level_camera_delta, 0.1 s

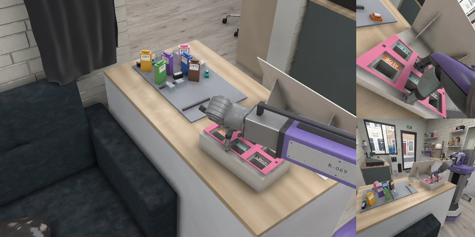R 214 902 924, 6 100 -6, 77 -1 64, 73, tips 15 -2 123, 24 85 123, 6 86 123, -8 28 64, -17 31 56. Base. Camera 1869, 1 65 76, 100 -1 0

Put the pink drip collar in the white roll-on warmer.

R500500500500500500485t500511500i499490500m500494499r500500499l501500501 B500500500
